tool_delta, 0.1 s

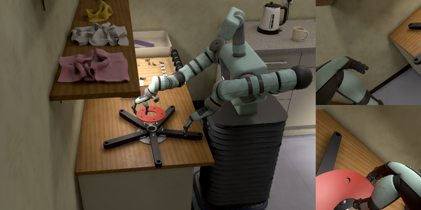R -92 1007 1512, 2 100 0, -99 2 14, 42, tips 13 11 105, 17 66 105, 4 66 105. L 154 812 1090, 0 100 0, 96 0 28, 81, tips 13 10 103, 18 -89 104, 3 -90 105. Base. Camera 1123, 0 54 84, 100 0 0

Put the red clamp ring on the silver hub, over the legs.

R526492525500501512485t502528493i500481496m500490498 L501500500500500500500t500500500i500500500m500500500 B500500500
